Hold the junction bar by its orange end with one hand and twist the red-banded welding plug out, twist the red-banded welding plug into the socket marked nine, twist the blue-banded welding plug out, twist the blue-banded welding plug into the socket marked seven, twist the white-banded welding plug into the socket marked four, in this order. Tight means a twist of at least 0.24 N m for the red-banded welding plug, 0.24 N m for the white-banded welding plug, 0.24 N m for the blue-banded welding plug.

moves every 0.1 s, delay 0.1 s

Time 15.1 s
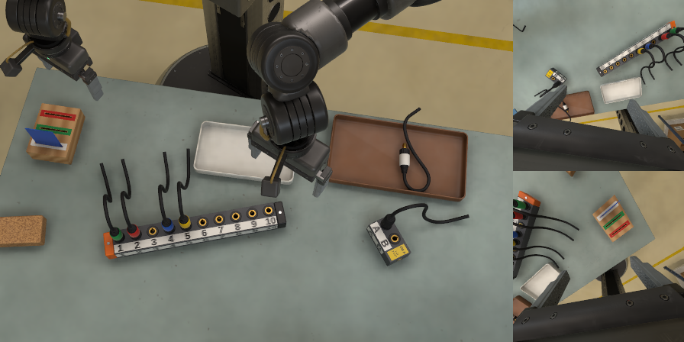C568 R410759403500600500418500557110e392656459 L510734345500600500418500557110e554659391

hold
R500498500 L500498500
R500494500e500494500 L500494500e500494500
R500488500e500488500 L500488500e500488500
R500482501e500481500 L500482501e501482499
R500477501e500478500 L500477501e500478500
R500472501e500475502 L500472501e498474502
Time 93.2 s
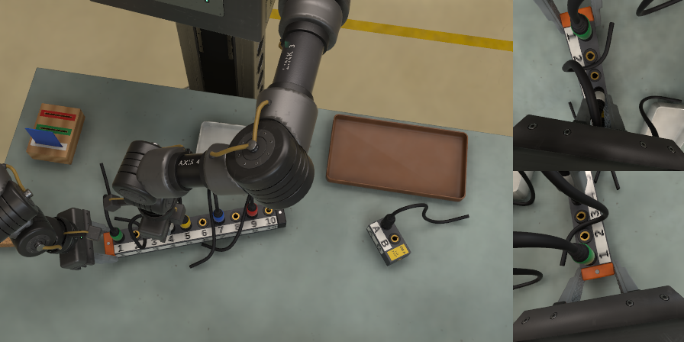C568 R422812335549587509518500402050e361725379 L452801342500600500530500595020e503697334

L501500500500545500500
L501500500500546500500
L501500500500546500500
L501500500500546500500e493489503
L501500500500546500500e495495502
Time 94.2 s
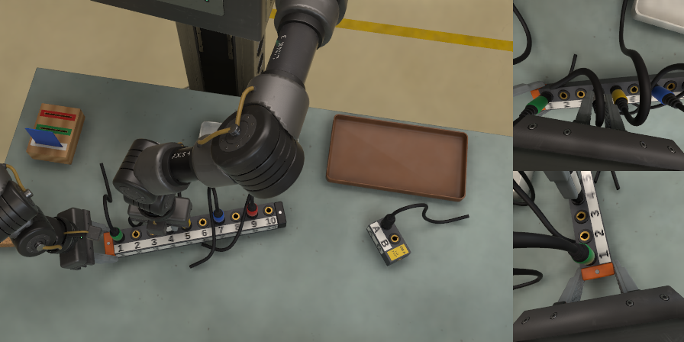C568 R423812335549587509518500402050e362725379 L452801342500600500598500481020e498690336

L500500500500518500500e504506498
L500500500500512500500
hold
hold
hold
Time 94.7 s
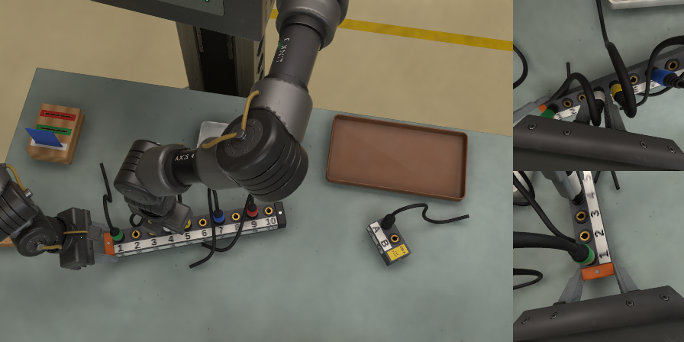C568 R422812335549587509517500402050e361725379 L452801342499600500591501458020e500692335

L500500501500501499510
L500500501500501499505
hold
hold
hold
hold
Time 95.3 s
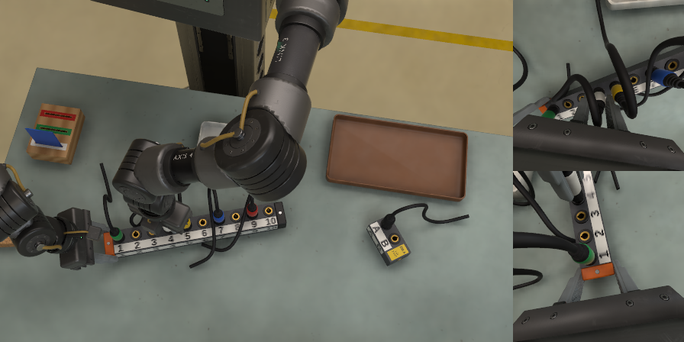C568 R422812335549587509517500402050e362725379 L452801342500600500590500457025e499692335

L501499500
L501497500
L500495500
L500492500
L500487500
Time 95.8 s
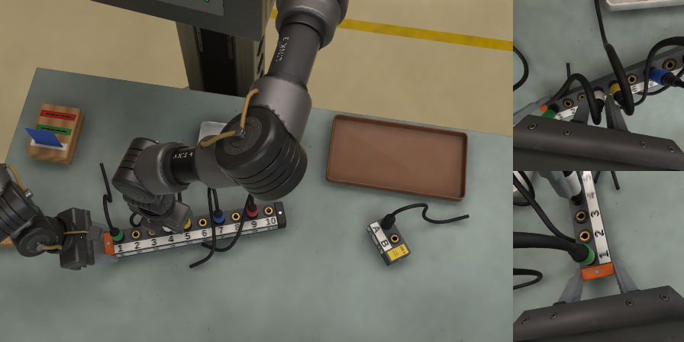C568 R422812335549587509517500402050e362725379 L453800342500600500590500457025e499692335

L500483500
L500478500
L500474500
L500468500
L500462500
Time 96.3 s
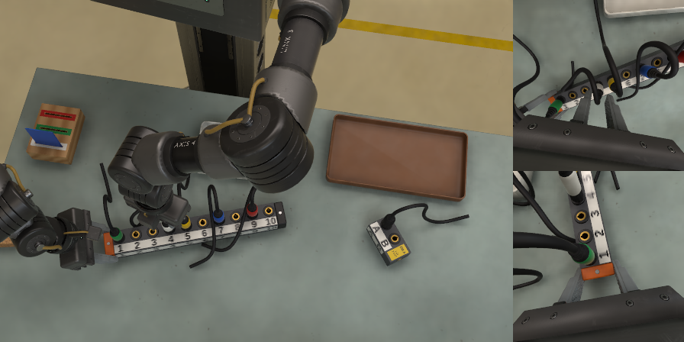C568 R422812335549587509517500402050e362725379 L453790342500600500590500457025e501685336

L500457500e508466508
L500455500e508464510
L500457500
L500463500
L500471500
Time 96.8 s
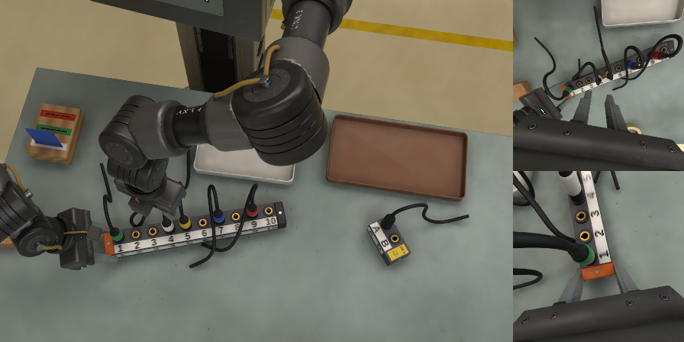C568 R422812335549587509517500402050e362725379 L453771342500600500590500457025e506669339

L500480500
L500488500
hold
hold
hold
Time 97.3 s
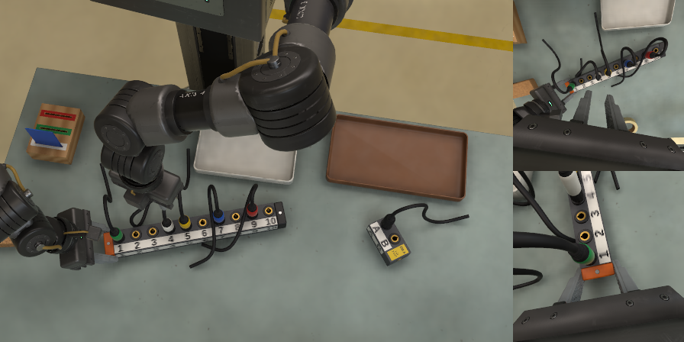C568 R422812335549587509517500402050e361725379 L453762342500600500590500457025e508663342

R500500500500500500516
hold
hold
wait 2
R498499500
R496497500
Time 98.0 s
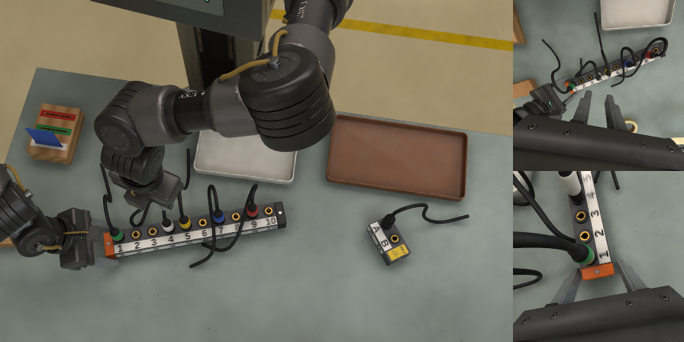C568 R422812335549587509517500402066e362725379 L453762342500600500590500457025e508663342

R491495499
R487492498
R483486497
R481480496
R480474496
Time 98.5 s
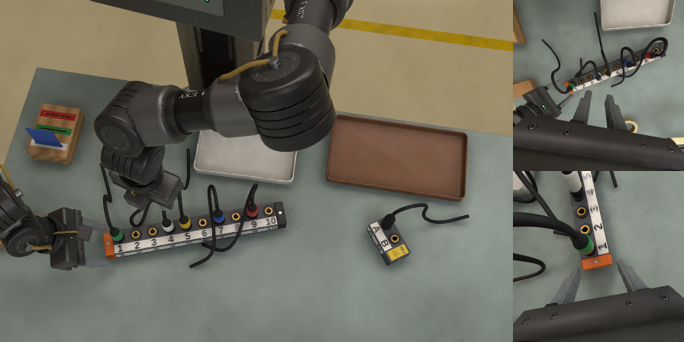C568 R418809334549587509517500402066e359723380 L453762342500600500590500457025e507663342

R481470497
R484470498
R488473498
R492480498
R495487499
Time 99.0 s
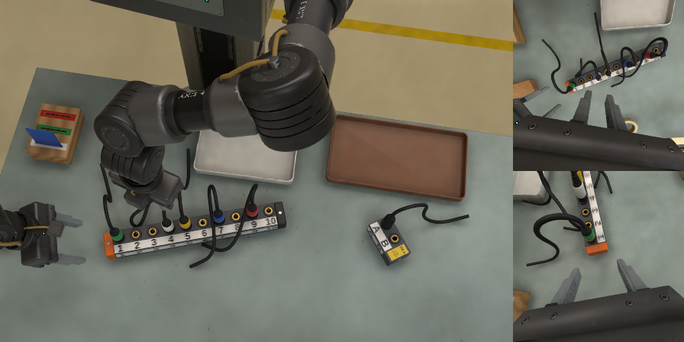C568 R409796333549587508517500402066e352714381 L453762342500600500590500457025e508663342

R497494500
hold
hold
R500500500
hold
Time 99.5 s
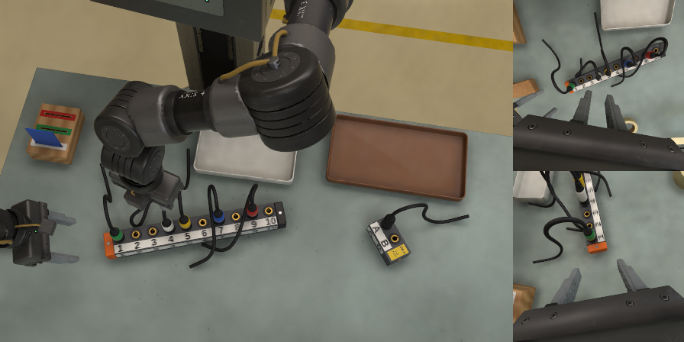C568 R408792332549587509517500402066e352711382 L453762342500600500590500457025e508663342

hold
hold
hold
hold
hold
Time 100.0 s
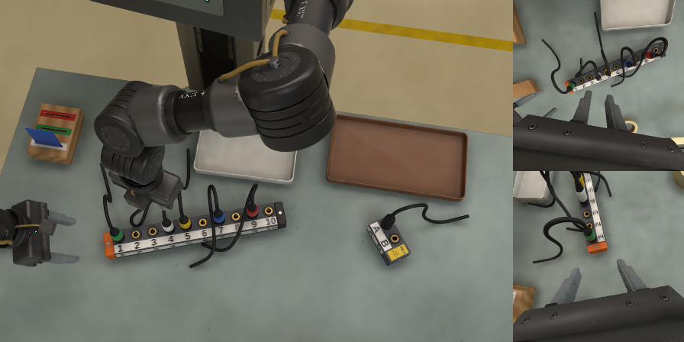C568 R408792332549587509517500402066e352711382 L453762342500600500590500457025e507663342

done
